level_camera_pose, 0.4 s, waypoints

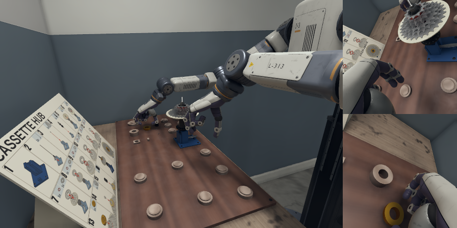R -141 358 830, 0 100 0, -100 0 3, 30, tips 15 16 107, 16 78 107, 6 44 74, -10 40 66, -22 39 60. L 91 246 508, 0 100 0, 85 0 -53, 61, tips 15 -8 124, 24 -85 125, 6 -85 125, -10 -40 66, -21 -39 60. Base. Camera 1210, -2 34 94, 100 5 0
R465590457500600500400500503030t500500500i500500500m500500500r500500500l500500500 L523562377500600500585500447061t500500500i500500500m500500500r500500500l500500500 B500500500

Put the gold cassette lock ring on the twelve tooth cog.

R465595457500600500400500503030i499501500m499500500r501500500 Lt500501500r500500499
